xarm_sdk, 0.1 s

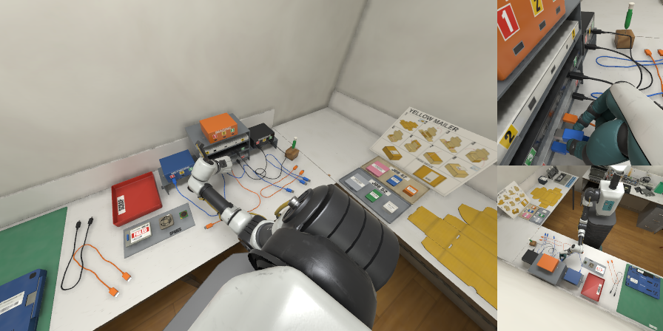R 519 -405 123, 58 -18 -80, -36 -93 -5, 3, tips 15 35 125, 15 59 126, 7 45 62, -10 43 56, -22 42 51. Base. Head -50 48. Camera 43 -64 748, 43 -51 -75, -77 -64 0
arm.set_servo_cartesian([518.7, -404.8, 123.2, -176.1, -37.1, -23.7])
arm.set_gripper_position(25)
arm.move_thumb(15.0, 34.6, 124.9)
arm.move_index(15.5, 59.4, 126.4)
arm.move_middle(6.9, 45.5, 62.2)
arm.move_ring(-10.2, 42.7, 56.1)
arm.move_little(-21.9, 41.9, 51.3)
base.move(0.0, 0.0, 0.0)
head.move(-49.9, 48.0)

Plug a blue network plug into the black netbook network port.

arm.set_servo_cartesian([518.5, -405.2, 123.5, -176.0, -37.1, -24.2])
arm.set_gripper_position(0)
arm.move_thumb(16.7, 48.2, 121.0)
arm.move_index(17.4, 45.4, 121.7)
arm.move_ring(-10.4, 42.9, 56.6)
arm.move_little(-21.5, 41.9, 51.4)
base.move(0.1, 0.0, 0.0)
head.move(-49.7, 48.1)
